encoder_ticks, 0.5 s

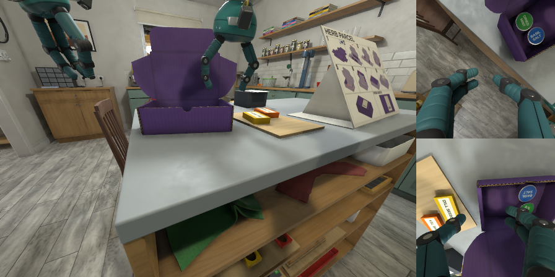R joints 99 54 -55 96 84 -96 -24, 555 -125 244, 19 7 -98, 5 100 8, 70, tips 0 -44 145, 12 43 146, -12 43 147. L joints 107 68 -67 97 -84 86 -73, 557 188 270, 20 -11 -97, -60 -80 -3, 25, tips 0 22 145, 12 -21 146, -12 -20 146. Torso joints 429. Base. Camera 194 -16 250, 91 -16 -38, -17 -98 0
3180,2666,1419,3136,3009,952,1770,70,0,-44,145,12,43,146,-12,43,147,3269,2826,1285,3153,1090,3031,1220,25,0,22,145,12,-21,146,-12,-20,146,429,0,0,2048

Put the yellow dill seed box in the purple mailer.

3087,2846,1460,3226,2994,1000,1634,71,0,-45,145,12,43,146,-12,43,147,3271,2827,1286,3153,1091,3033,1219,25,0,22,145,12,-21,147,-12,-21,146,428,0,0,2048
